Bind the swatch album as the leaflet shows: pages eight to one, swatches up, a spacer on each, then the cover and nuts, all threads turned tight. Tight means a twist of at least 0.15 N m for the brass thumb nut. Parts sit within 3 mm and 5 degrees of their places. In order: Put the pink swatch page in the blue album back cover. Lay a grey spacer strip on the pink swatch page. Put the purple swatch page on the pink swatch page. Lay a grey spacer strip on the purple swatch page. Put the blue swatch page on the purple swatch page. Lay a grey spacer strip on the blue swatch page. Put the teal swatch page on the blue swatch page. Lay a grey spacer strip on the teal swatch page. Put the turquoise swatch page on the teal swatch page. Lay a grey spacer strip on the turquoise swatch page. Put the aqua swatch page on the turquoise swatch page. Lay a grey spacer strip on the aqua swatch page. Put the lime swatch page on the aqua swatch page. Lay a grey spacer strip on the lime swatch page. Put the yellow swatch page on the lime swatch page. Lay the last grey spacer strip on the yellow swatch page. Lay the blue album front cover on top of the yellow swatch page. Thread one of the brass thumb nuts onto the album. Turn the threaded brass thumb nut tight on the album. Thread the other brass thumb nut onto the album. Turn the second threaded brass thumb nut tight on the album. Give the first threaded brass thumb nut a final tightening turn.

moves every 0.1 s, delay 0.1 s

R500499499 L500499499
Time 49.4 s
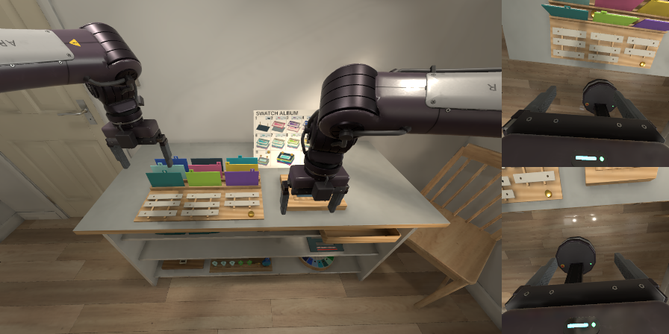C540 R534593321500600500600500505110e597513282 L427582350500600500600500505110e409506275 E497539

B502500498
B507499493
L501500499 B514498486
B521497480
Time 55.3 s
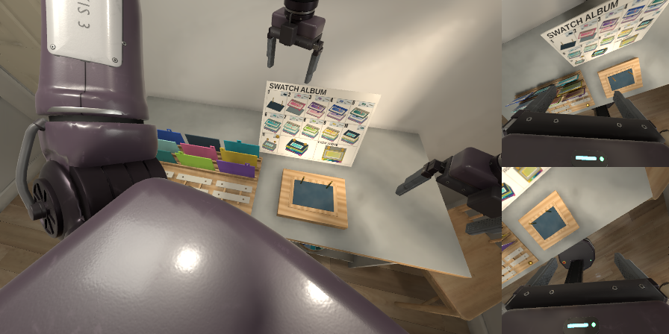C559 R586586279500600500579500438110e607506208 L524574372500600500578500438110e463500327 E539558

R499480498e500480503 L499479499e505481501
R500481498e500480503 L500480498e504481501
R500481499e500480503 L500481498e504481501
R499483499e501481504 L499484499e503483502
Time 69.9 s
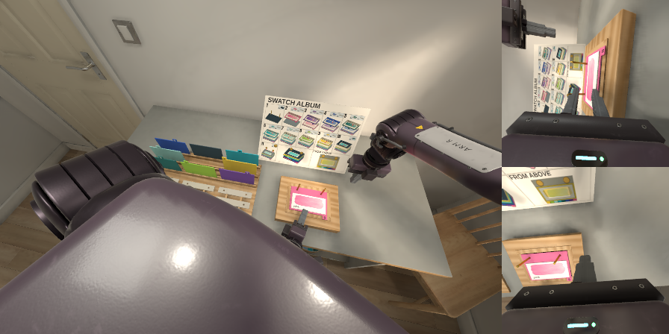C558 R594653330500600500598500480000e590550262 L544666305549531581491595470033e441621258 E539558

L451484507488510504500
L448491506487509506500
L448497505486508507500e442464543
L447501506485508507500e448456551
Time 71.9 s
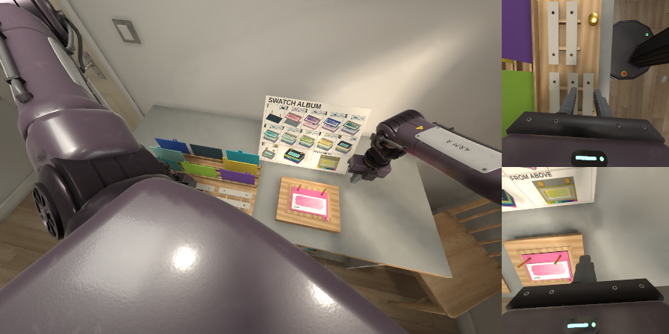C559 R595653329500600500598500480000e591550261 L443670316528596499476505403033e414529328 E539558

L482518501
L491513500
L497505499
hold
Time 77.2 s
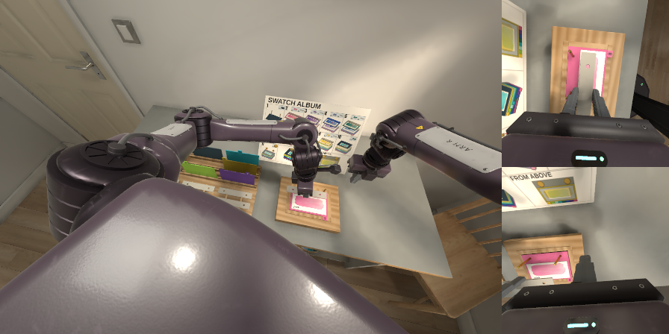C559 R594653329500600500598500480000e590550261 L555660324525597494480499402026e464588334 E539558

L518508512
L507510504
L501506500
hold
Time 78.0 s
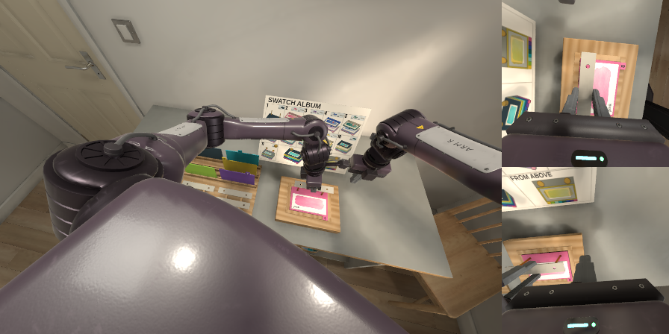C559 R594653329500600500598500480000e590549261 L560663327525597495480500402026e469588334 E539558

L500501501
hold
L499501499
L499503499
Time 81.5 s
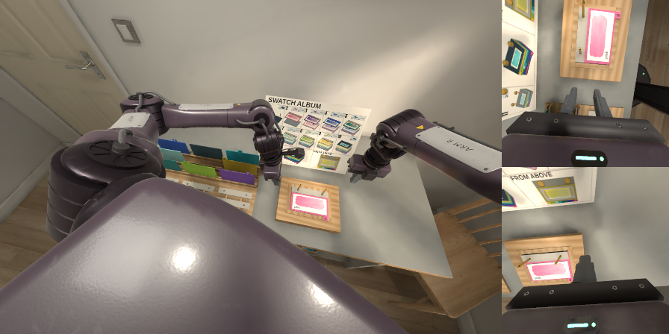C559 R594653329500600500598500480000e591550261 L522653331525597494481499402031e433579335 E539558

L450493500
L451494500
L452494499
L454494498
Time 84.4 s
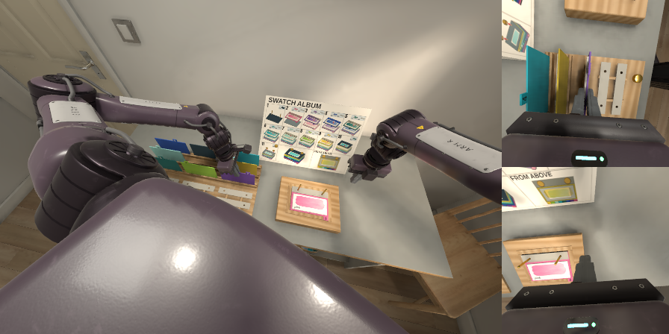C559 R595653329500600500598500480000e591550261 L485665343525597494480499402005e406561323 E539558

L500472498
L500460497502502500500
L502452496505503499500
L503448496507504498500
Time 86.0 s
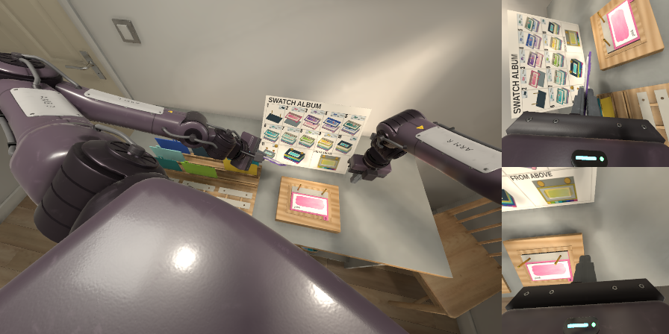C559 R595653329501600500598500480000e591550261 L512635345559572535462564433005e401549319 E539558

L530509496517505491500
L532510492517503491500e521548509
L535512487517501491500e527559505
L538513480517497491500e536573497
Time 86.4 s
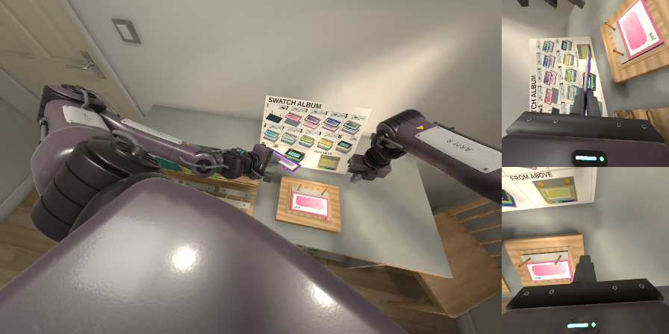C559 R595653329501600500598500480000e591550261 L528640342571551548469585457005e409572323 E539558

L538515473516492493500e546582486
L536515467513488495500
L533515463509485496500
L530514461507483497500
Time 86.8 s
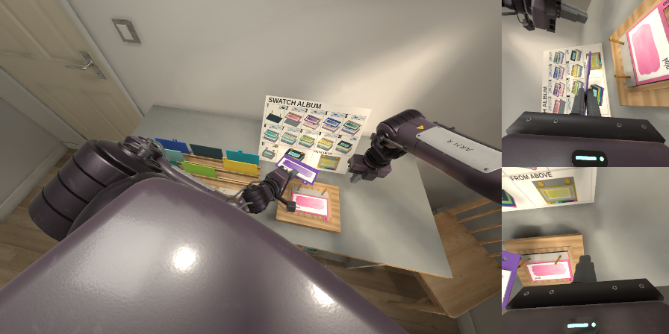C559 R595653329501600500598500480000e591550261 L543647330566534567482594470005e431606312 E539558

L529512461507483497500e561553434
L528512462506483497500e555540421
L525514464505483497500e550526416
L516517474504489498500e535512436
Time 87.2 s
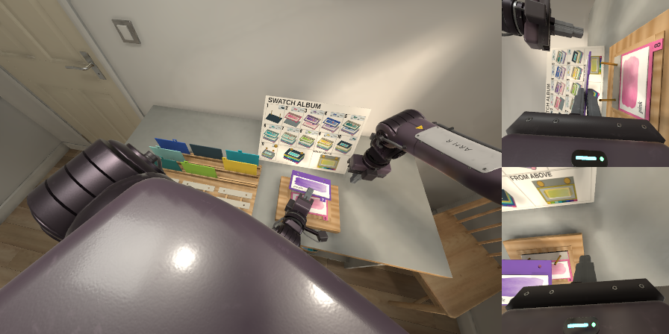C558 R594653330500600500598500480000e590550262 L555653315548525584494597475005e455624281 E539558

L507519486502495500500e516503463
L501514496e505500484
L499506499
hold
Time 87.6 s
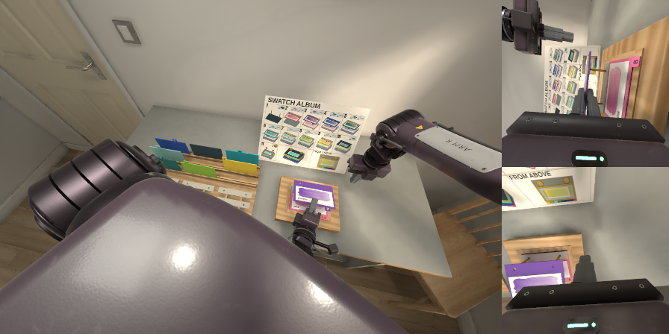C558 R594653330500600500598500480000e590550262 L557658312543523587495597477005e459624271 E539558

hold
L501500499
L502500499e501500495
hold
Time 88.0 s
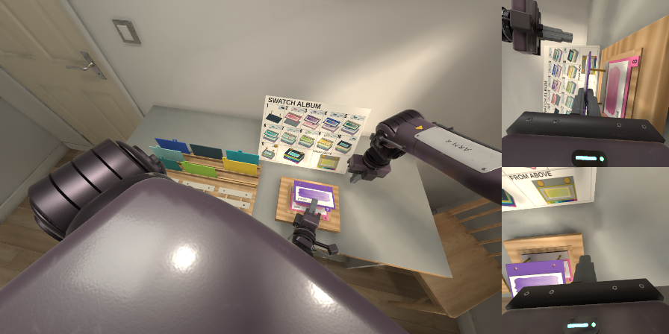C558 R594653330500600500598500480000e590550262 L558659312544523587495597476005e459624270 E539558

hold
L499501499
L499503499e500500494
L500503499e499500491
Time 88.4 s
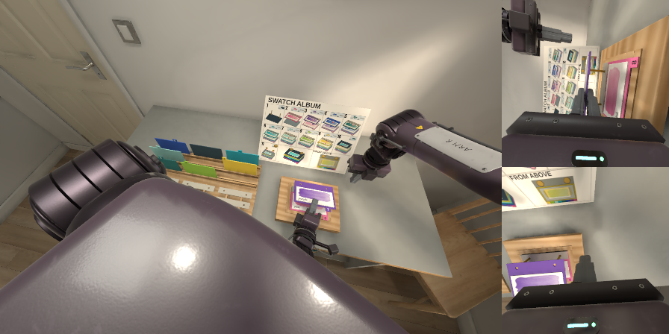C558 R594653330500600500598500480000e590550262 L558659312544523587495597476005e459624269 E539558

L500503499e500500493
Le500500497
hold
hold
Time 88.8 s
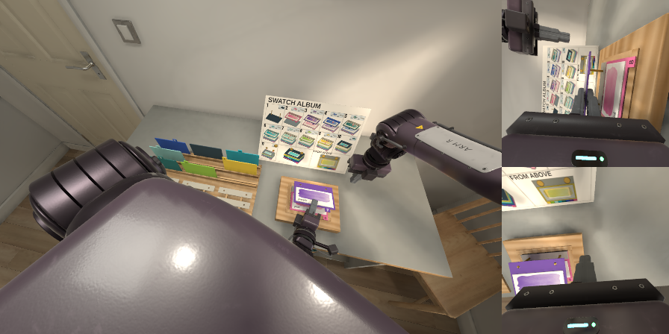C558 R594653330500600500598500480000e590550262 L558660312543523587495597476005e459624266 E539558

L499500500
L499502500e499499495
L499511500e501499490
L499521499e506499491
L500524500
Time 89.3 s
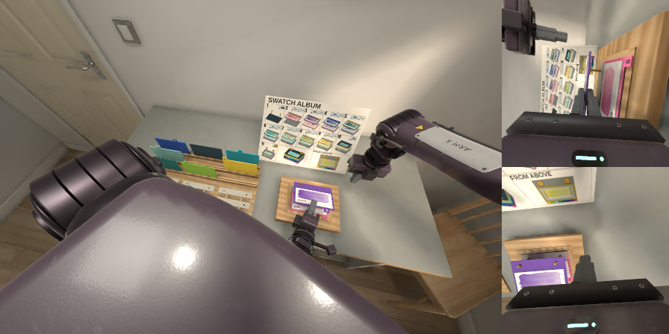C558 R595653330500600500598500480000e590550262 L558665312544523587495597477005e460624263 E539558

L500520500499500500510
L499511499500500500508
hold
hold
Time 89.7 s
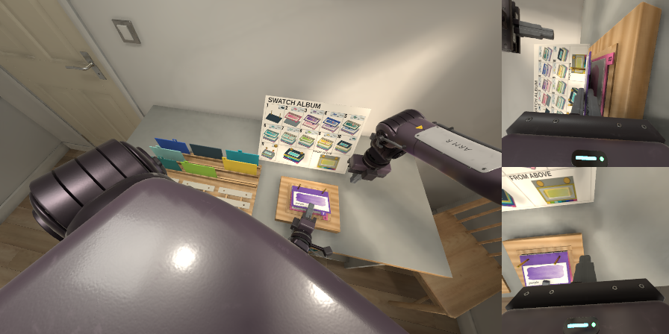C558 R594653330500600500598500480000e590550262 L558671312543523587495597477013e461624261 E539558

hold
L499500500
hold
hold
hold
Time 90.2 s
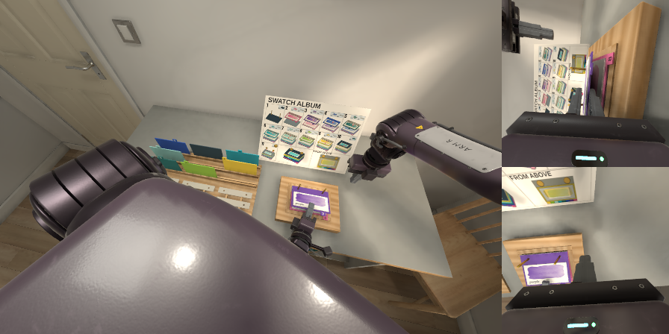C558 R594653330500600500598500480000e590550262 L558671312544523587495597477013e462624262 E539558

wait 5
L499499500
hold
hold
L497500490e498499492
L494499480500501500520e495497482
L490496477499501500500e487496481
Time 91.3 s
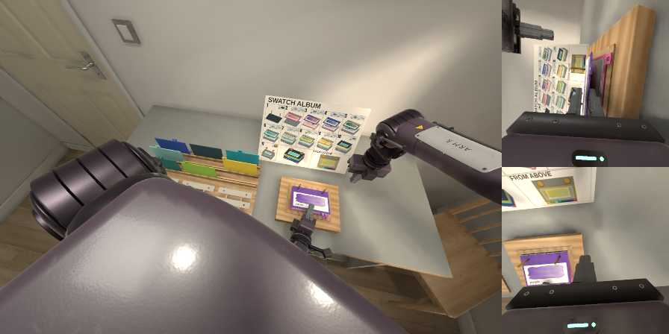C559 R594653330500600500598500480000e590550261 L556671308544523587495597476013e460623257 E539558

L484492482498502500500e477497486
L473485492495505501500e455498502
L463478502492509502500e437495519
L456479506490511504500e430487529
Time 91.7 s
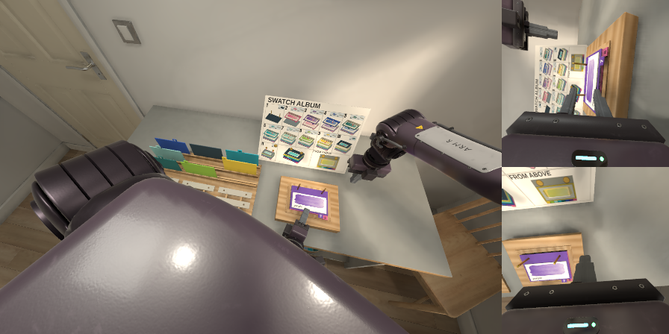C558 R594653330500600500598500480000e590550262 L545665305550531581491595469033e441621258 E539558

L452484506489512505500e431479535
L452492506489512506500
L454499505489512507500
L455502504488512508500
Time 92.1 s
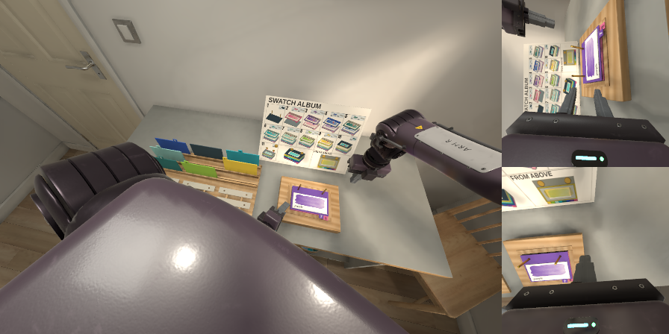C558 R595653330500600500598500480000e591550262 L525661307559549564475587457033e413609274 E539558

L455503504488512508500
L454503504488512508500
L453503504488512508500
L451503504488512509500
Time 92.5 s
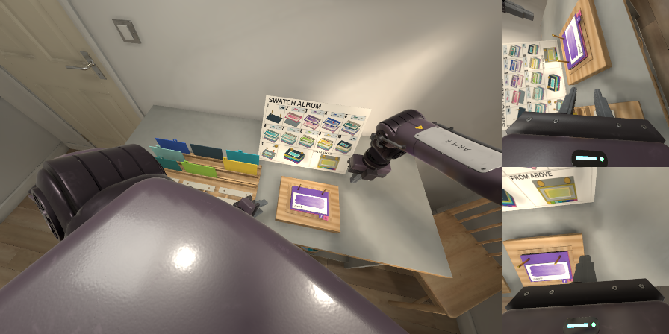C558 R595653330500600500598500480000e591550262 L508663308562565544459575448033e399591291 E539558

L449503505488510509500
L447503506488507508500
L446503506488504507500
L444503507488500507500
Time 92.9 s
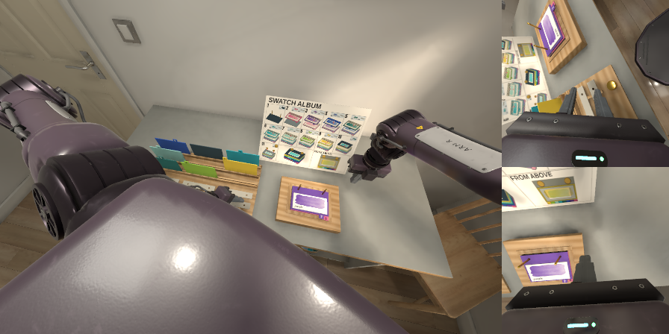C559 R595653329500600500598500480000e591550261 L485664310558578523443559442033e399557316 E539558

L444503508489496507500e522457518
L444503509490492506500
L444503509491489506500
L444503508490488506500
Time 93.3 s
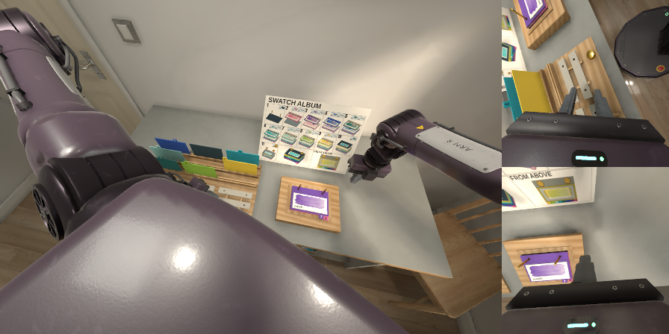C559 R595653329500600500598500480000e591550261 L460665314549586513444543429033e408537325 E539558

L445503509490488506500
L445503509491488506500
L445503508491488506500
L444503508490488506500
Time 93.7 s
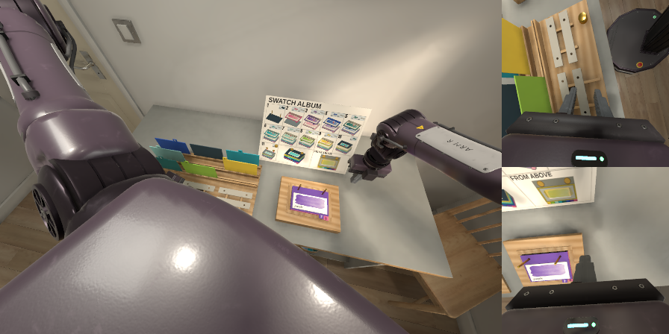C559 R595653329500600500598500480000e591550261 L433667319538592507457524413033e413529327 E539558

L444503508490488506500
L445503508491488506500
L446503508491489506500
L449507507492490505500e494512499
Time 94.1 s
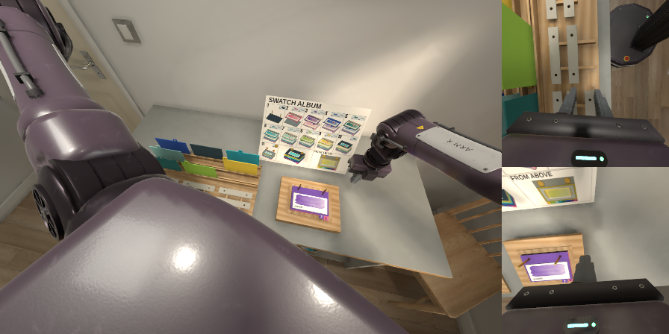C559 R595653329500600500598500480000e591550261 L408669323529596499472507404033e412530326 E539558

L456511507493492504500
L470516504496495503500
L484517502
L493510499
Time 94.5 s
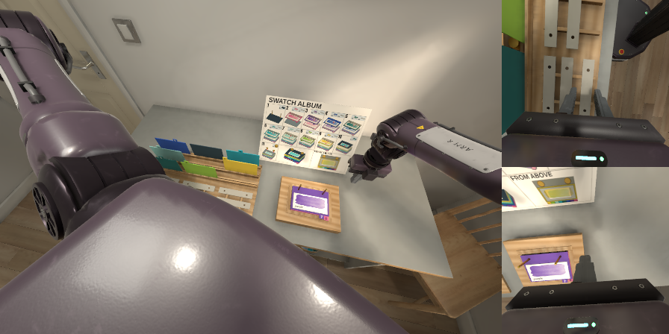C559 R595653329501600500598500480000e592550261 L394676325526596495480500402033e407538324 E539558

L498502499
hold
hold
hold
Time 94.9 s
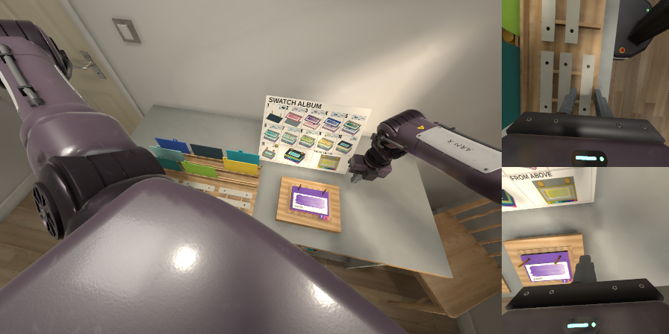C559 R595653329500600500598500480000e591550261 L394676325525597495480500402033e407538324 E539558

hold
hold
L501500498
hold
hold
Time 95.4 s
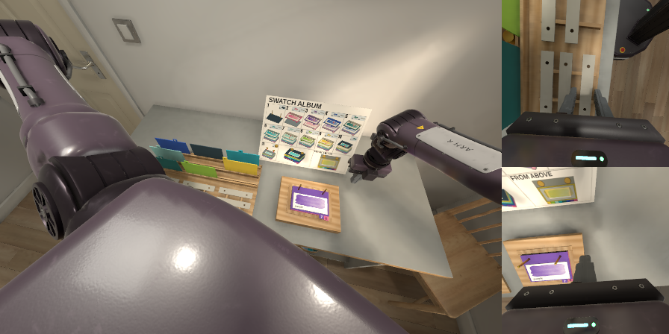C559 R595653329501600500598500480000e591550261 L394676325525597495480500402033e407538324 E539558

hold
L501505498
L502511496
L501513497
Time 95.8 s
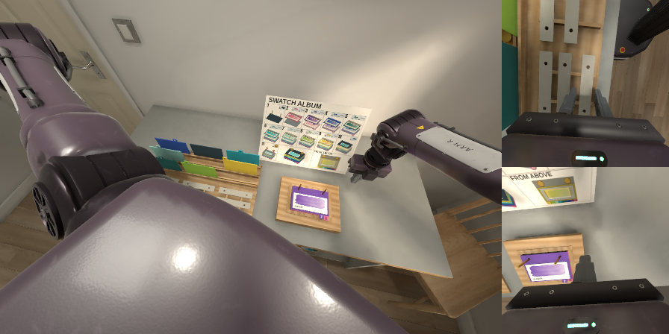C559 R595653329500600500598500480000e591550261 L394678325525597495480500402033e406539324 E539558

L500511498
L501508499
L501506498500500500467
L500504498
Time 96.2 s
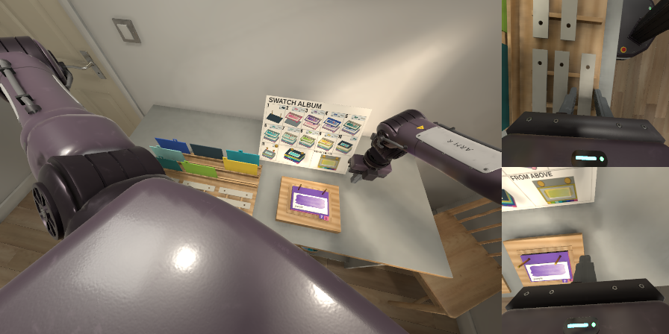C559 R595653329501600500598500480000e591550261 L395683324526597495480500402033e404544322 E539558

hold
hold
hold
hold
hold
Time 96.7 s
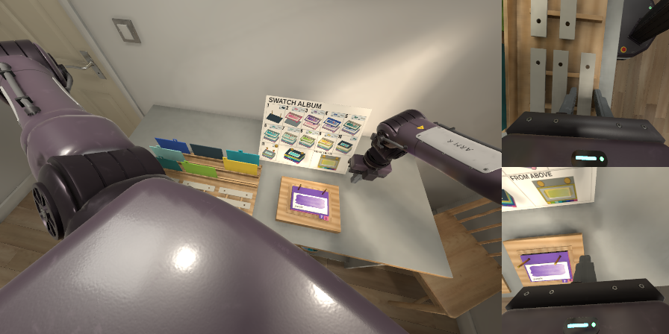C559 R595653329500600500598500480000e591550261 L395684324526597495480500402033e403544321 E539558

hold
hold
hold
L501487499
L504475498
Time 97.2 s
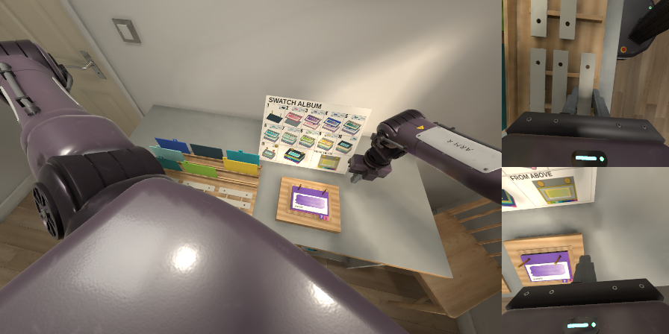C559 R595653329500600500598500480000e591550261 L394684324526597495480500402026e403544321 E539558

L520474495
L537481491
L546487488
L550490487
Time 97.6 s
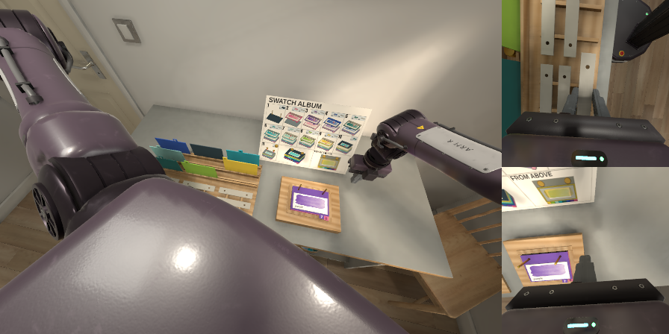C559 R595653329500600500598500480000e591550261 L405674322525597495480500402026e410532326 E539558

L551492488e511488505
L551493488e510490505
L551493487
L552492488
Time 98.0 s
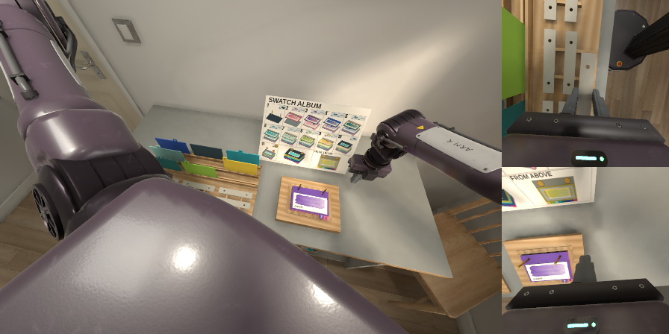C559 R595653329501600500598500480000e591550261 L428671317525597495480500402026e414528327 E539558

L551492488
L551492488
L551492488
L551492487e494513500
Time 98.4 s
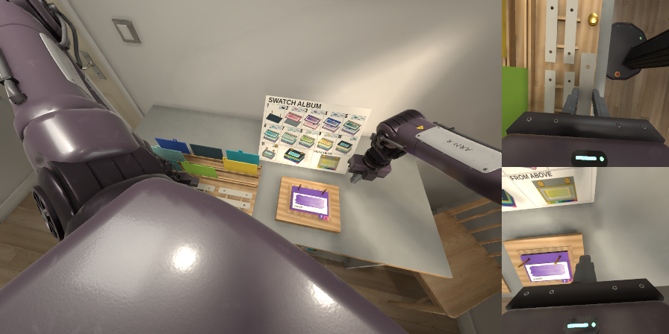C559 R595653329500600500598500480000e591550261 L448668314525597495480500402026e414528327 E539558

L551493487
L550493487
L544493489
L537493491
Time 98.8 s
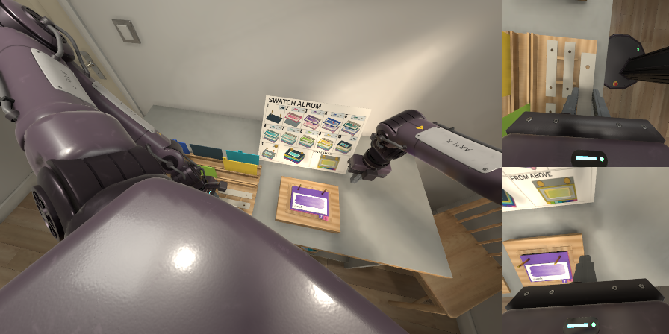C559 R595653329500600500598500480000e591550261 L470665308525597495480500402026e408537326 E539558

L533494493
L535495494e486585464
L540495494e506590470
L547495495e529585484
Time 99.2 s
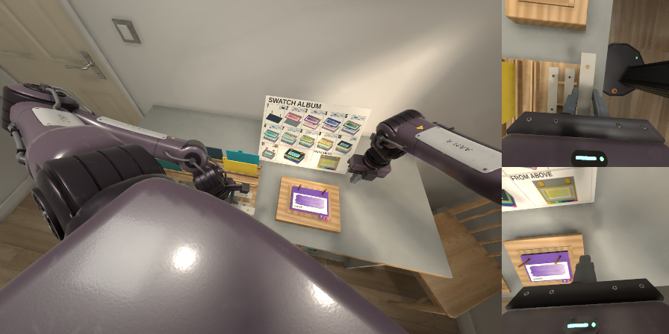C559 R595653329501600500598499480000e591550261 L489663306526596495481500402026e401575311 E539558

L551495499e547571499
L553495505e557549515
L552496509e558527527
L550497513e556511531
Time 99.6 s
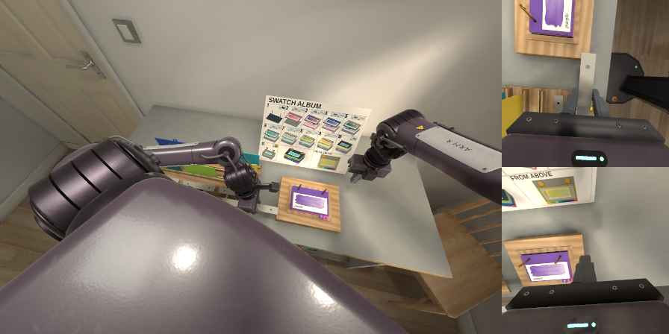C559 R595653330500600500598500480000e591550261 L511661307526597495480500402026e422597316 E539558

L549497517e553500530
L548496519e551493528
L548496519e550488526
L549497519e550484523
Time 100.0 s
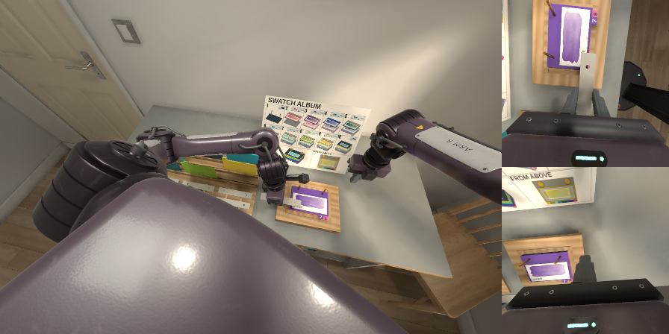C559 R594653329501600500598500480000e591550261 L532660315525597495480500402026e444595328 E539558

L549497519e550480520
L547497519e548479515
L544497518e545486507
L533501513
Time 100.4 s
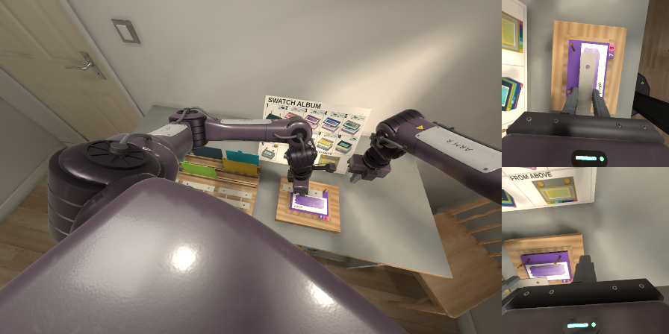C559 R594653329500600500598500480000e590550261 L553660324525597494480500402026e464587335 E539558

L518509506
L506510502
L501505499
hold
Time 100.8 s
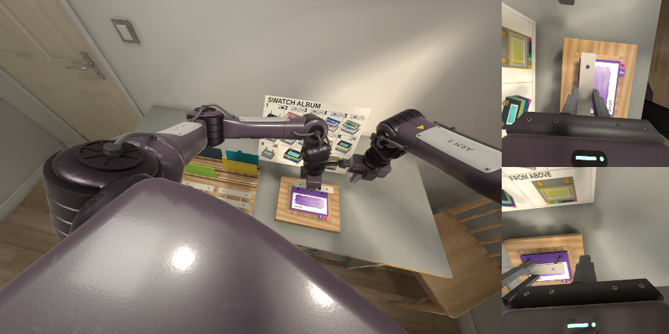C559 R594653329500600500598500480000e590549261 L560663327525597495480500402026e468588334 E539558

hold
hold
L500500501
L501501502
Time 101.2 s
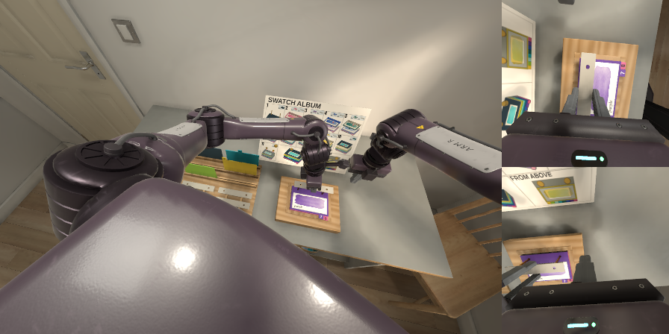C559 R594653329500600500598500480000e590549261 L560663328525597495480500402026e469588334 E539558

L501501501
hold
L500501499
L500502499
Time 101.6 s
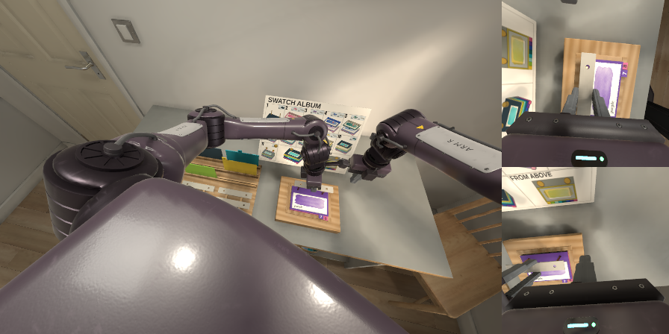C559 R594653329500600500598500480000e590549261 L561663328526597495480500402026e469588333 E539558

L500503499
L499503499
L499502499
hold
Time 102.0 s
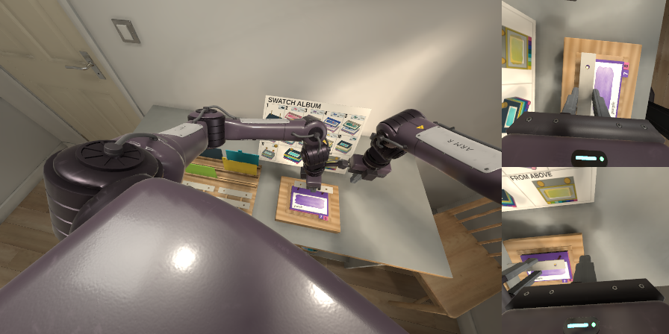C559 R594653329500600500598500480000e591549261 L561665328525597495480500402026e469589333 E539558

hold
hold
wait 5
L499501499
L499510499
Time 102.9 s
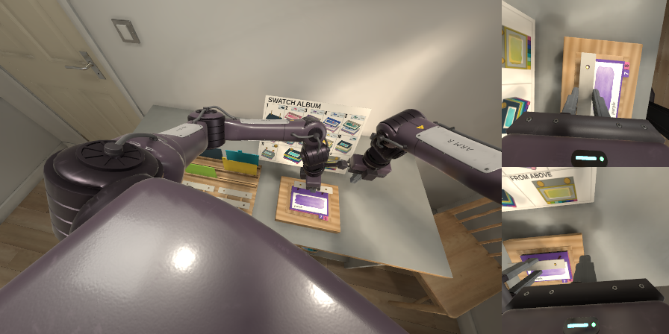C559 R594653329500600500598500480000e590549261 L561665328526597495480500402026e469589333 E539558

L499519498
L500521498
L500518499500501500510
L499511499500501500508
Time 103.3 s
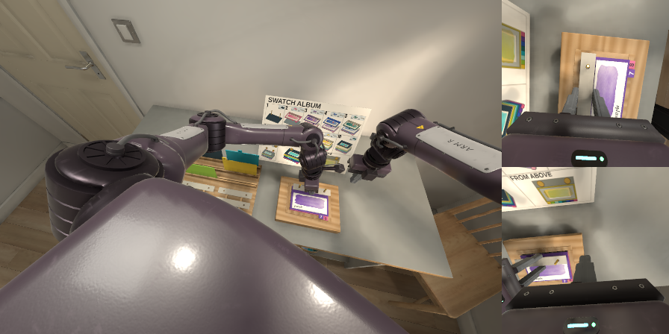C559 R594653329500600500598500480000e590549261 L561673328525597495480500402026e470591331 E539558

hold
hold
hold
hold
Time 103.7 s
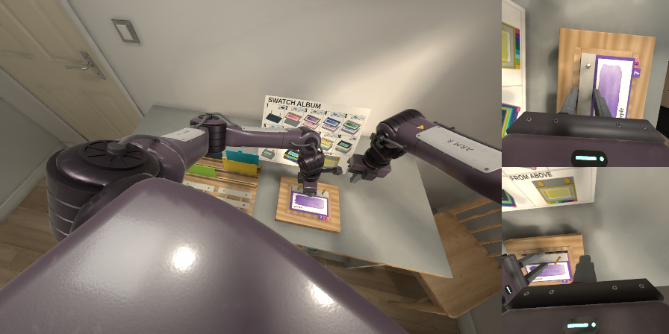C559 R594653329500600500598500480000e590549261 L561675328526597494479500402036e470592331 E539558

hold
hold
L500486499
L499471499
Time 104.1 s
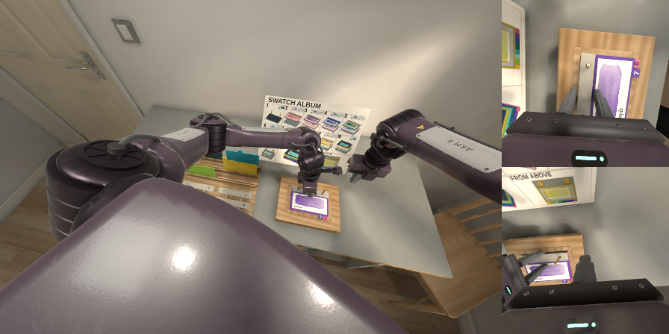C559 R594653329500600500598500480000e590549261 L560674328525597494479500402034e469592331 E539558

L494460502501500500497
L485458505
L471466512e476479514
L458477518499500500500e463476515
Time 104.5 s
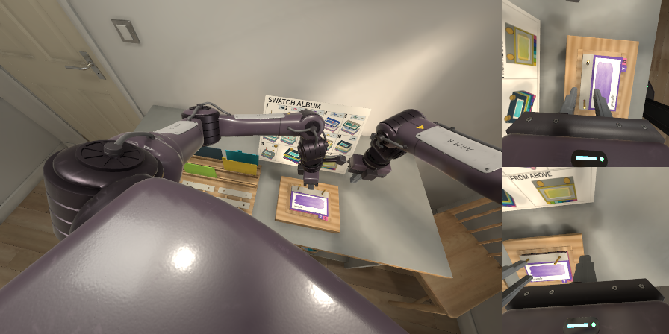C559 R594653329500600500598500480000e590550261 L556658330526596495479501402031e466587335 E539558

L451483520e457480510
L449483520
L450483520
L452484519
